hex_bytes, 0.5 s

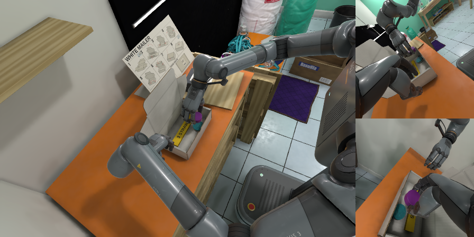R -14 660 471, 1 100 1, -61 1 -79, 39, tips 16 22 124, 26 76 125, 6 77 123, -15 72 121. L -141 642 296, 5 99 10, -51 11 -85, 32, tips 17 -22 123, 26 -71 124, 6 -71 124, -15 -71 121. Camera 1641, -12 81 57, 99 14 0

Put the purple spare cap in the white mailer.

845B6185F804806686C05800800800800800800800800800800800800801804800800800801A99800800800800800800800800800800800800
